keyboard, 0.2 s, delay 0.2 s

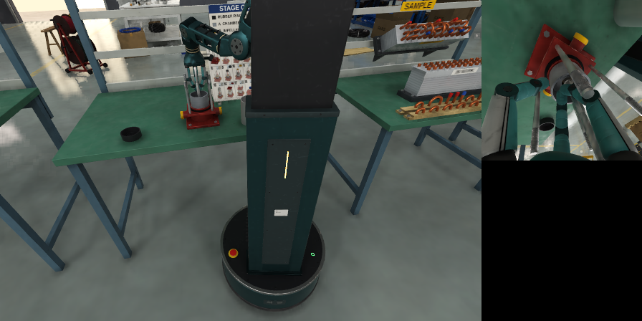R -208 403 1063, 3 97 -23, 19 -23 -95, 13, tips 0 -32 151, 5 3 153, -5 3 153. Base. Camera 1328, -2 62 79, 100 3 0

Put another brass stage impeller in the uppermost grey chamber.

> r44 z24
